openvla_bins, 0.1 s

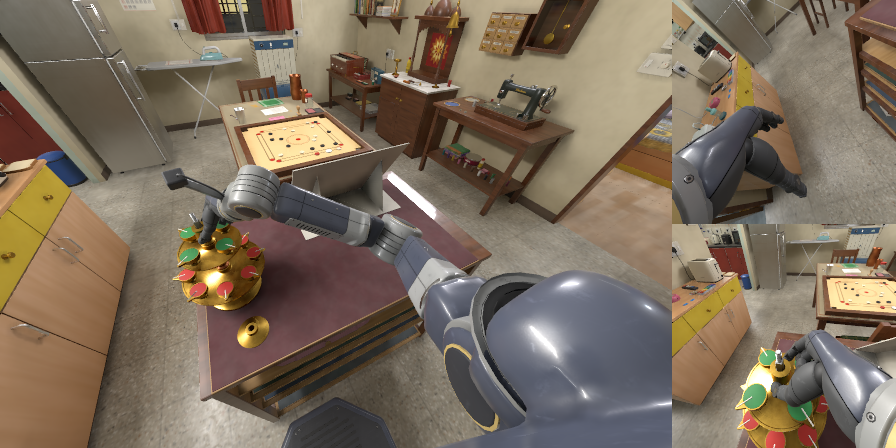R -299 16 505, -59 70 41, -34 -67 66, 19, tips 15 23 124, 15 69 125, 7 45 63, -10 43 56, -22 42 51. L -671 294 357, 0 70 71, 50 62 -61, 96, tips 15 12 123, 21 -106 124, 4 -106 125, -13 -107 122, -28 -104 102. Base. Head -25 45. Camera 1446, 0 -71 -71

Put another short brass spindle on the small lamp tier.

128 128 128 128 128 128 67 128 128 128 128 129 128 128 127 131 128 128 129 128 128 129 128 128 128 128 128 128 255 128 128 128 128 128 128 128 128 128 128 128 128 128 128 128 128 128 128 128 128
